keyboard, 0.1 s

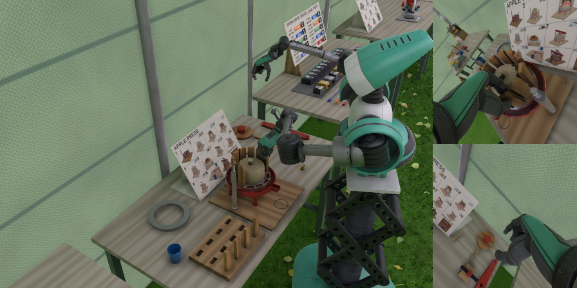R 196 917 1913, 0 100 0, -93 0 36, 27, tips 16 18 124, 15 77 125, 6 43 74, -10 40 66, -21 39 59. L 186 1118 1508, 0 100 1, 91 0 42, 9, tips 15 -33 124, 24 -57 125, 6 -57 125, -10 -43 56, -22 -42 51. Base. Camera 1309, -2 57 82, 100 4 0

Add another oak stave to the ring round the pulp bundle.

R> x1 L> z2 thumb 0 1 0 index 0 -2 0 middle 0 -2 0
